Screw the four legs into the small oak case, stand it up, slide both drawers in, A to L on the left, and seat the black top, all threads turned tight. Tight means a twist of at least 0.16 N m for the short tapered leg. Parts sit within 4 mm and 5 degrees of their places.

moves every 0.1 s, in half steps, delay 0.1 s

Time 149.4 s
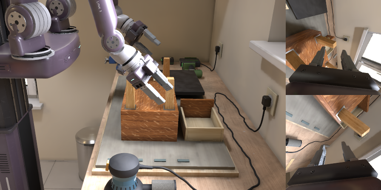C523 R519590457571571502538460583053e453485464 L515575548577556470550417476052e451477568

R462508507481448473500 L531514527451502489500
R463510511483448474500 L530516524451508495500
R464510514486446472500 L528518524451514503500
R465510516491446474500 L525522520451520510500
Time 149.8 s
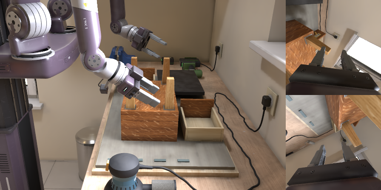C523 R512592459580556523494470595053e451492453 L523578553581535453543410508052e463491579

R465510518495446477500 L522524517453524517500
R466512523496442478500 L517526514456530526500
R465510525499440477500 L512528508458536533500
R464510526503438478500 L509532505465538539500
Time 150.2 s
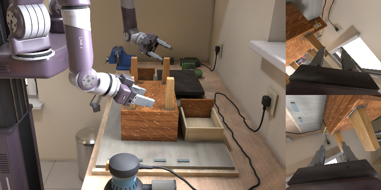C523 R505594463574543552452480585053e451501441 L529583557567523429558424529052e472504592

R466510527506436481500 L504534499470540543500
R468508528507436483500 L494532492477542547500
R469506526507436485500 L488530484482540551500
R469506524504438487500 L483526480490536551500
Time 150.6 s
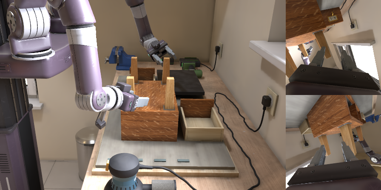C523 R498596469548531582416488554053e456511434 L530590557535521409585453522052e480518598

R472506521500442487500 L479520479498532552500
R478506518498448487500 L479514481504524547500
R483504515497458489500 L482510484508518542500
R489502509498474493500 L488504490505510525500
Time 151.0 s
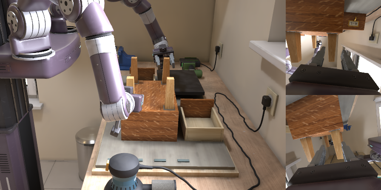C523 R493598473512527596401497513053e464518434 L527595553504526403599489502052e486526596

L494500498501504509500
hold
hold
hold
